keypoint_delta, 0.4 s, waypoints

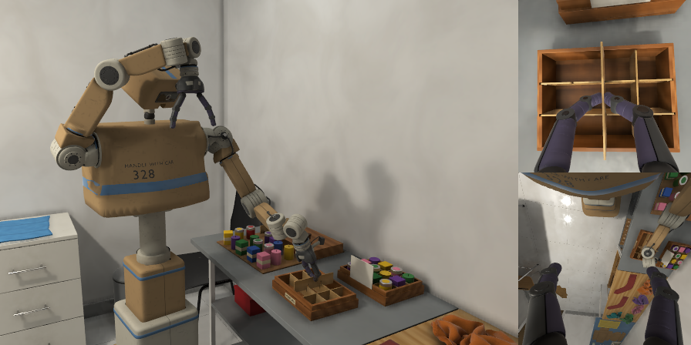R -210 132 1391, 8 99 -11, 80 0 61, 126, tips 0 -74 146, 0 74 147. L 212 700 1459, 35 91 22, 47 4 -88, 0, tips 0 5 145, 0 -8 145. Base. Camera 781, 0 21 98, 100 -1 0

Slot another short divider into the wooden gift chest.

R500500500 L499524499t500474483i500540470 B500500500
